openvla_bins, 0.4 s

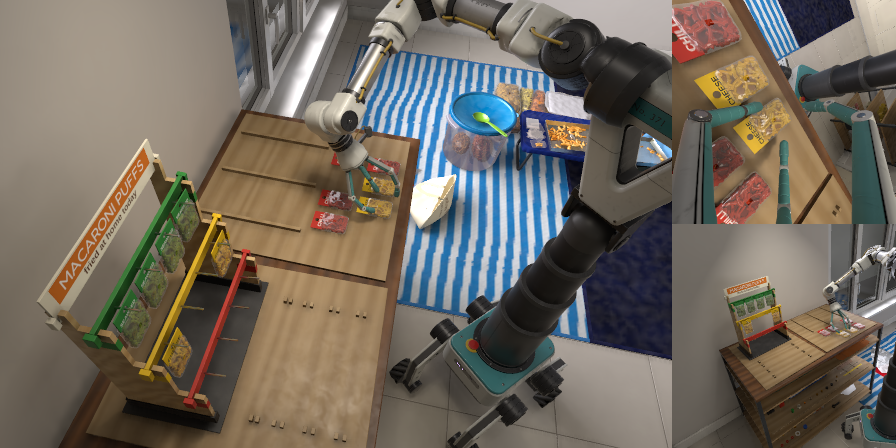R 125 -74 1279, 52 62 58, 23 56 -80, 74, tips 0 -44 199, 38 22 200, -38 22 199. Base. Camera 1020, 4 -62 -79

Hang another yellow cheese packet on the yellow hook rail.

128 134 137 130 129 127 104 128 131 128 125 127 128 129 127 128 128 128 128
